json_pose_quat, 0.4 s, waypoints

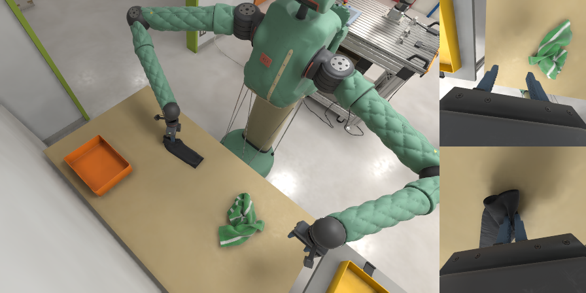R 605 -233 822, 12 9 -99, -78 -61 -15, 9. L 675 544 1071, 0 -1 -100, 0 -100 1, 60. Base. Camera 1014 335 1924, -44 -27 -86, -66 74 10
{"right": {"position": [0.605, -0.233, 0.822], "rotation": [0.068, -0.896, 0.437, -0.035], "gripper": 0.009}, "left": {"position": [0.675, 0.544, 1.071], "rotation": [0.003, 1.000, 0.002, -0.001], "gripper": 0.060}, "base": [0.000, 0.000, 0.000]}

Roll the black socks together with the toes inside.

{"right": {"position": [0.609, -0.229, 0.823], "rotation": [0.039, -0.912, 0.408, -0.021], "gripper": 0.004}, "left": {"position": [0.676, 0.544, 1.071]}}
